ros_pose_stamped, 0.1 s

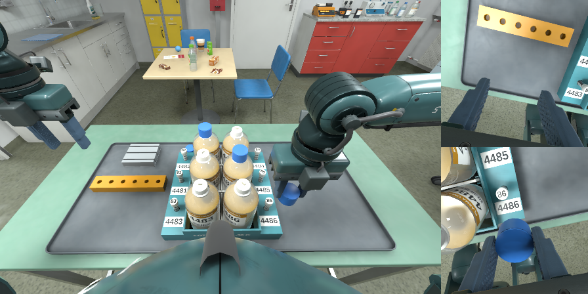R 302 -147 207, 0 -1 -100, 1 -100 1, 39. L 380 327 275, 0 0 -100, 1 -100 0, 56. Base. Head 0 45. Camera 111 0 529, 71 0 -71, 0 -100 0
right_pose: {position: {x: 0.3016, y: -0.1470, z: 0.2066}, orientation: {x: 1.000, y: 0.007, z: 0.001, w: 0.003}}
right_gripper: {position: 0.0389}
left_pose: {position: {x: 0.3796, y: 0.3268, z: 0.2750}, orientation: {x: 1.000, y: 0.004, z: 0.000, w: 0.000}}
left_gripper: {position: 0.0558}
base: {forward: 0.0000, left: 0.0000, turn_left: 0.000}
head: {pan: -0.001, tilt: 0.785}

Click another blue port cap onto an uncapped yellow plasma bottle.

right_pose: {position: {x: 0.3099, y: -0.1051, z: 0.2431}, orientation: {x: 1.000, y: 0.007, z: 0.001, w: 0.000}}
right_gripper: {position: 0.0294}
left_pose: {position: {x: 0.3795, y: 0.3269, z: 0.2750}, orientation: {x: 1.000, y: 0.004, z: 0.000, w: 0.001}}
base: {forward: -0.0003, left: -0.0001, turn_left: 0.000}
